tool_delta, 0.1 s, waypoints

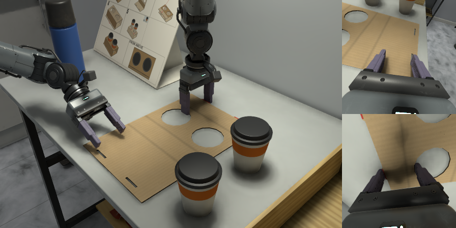R 59 566 882, 0 100 0, -77 0 -64, 84. L -180 545 715, 62 53 -58, -69 0 -73, 70. Base. Camera 579, -2 56 83, 100 3 0

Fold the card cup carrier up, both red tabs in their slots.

R484516500500500489495 L497500502500500499500 B500500500
